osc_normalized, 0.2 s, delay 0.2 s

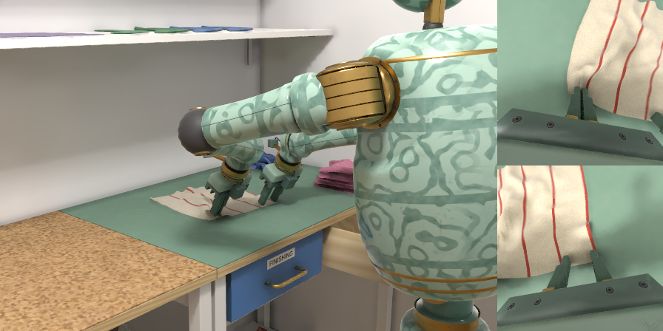R 609 -73 817, 51 2 -86, 5 -100 1, 38. L 605 114 825, 48 6 -87, 12 -99 0, 2. Base. Camera -571 1012 1312, 74 -63 -24, -65 -76 0

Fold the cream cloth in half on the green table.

[0.003, -0.003, -0.001, -0.006, 0.004, 0.013, 0.40, 0.000, 0.000, 0.000, 0.000, 0.000, 0.000, 0.93, 0.000, 0.000, 0.000]
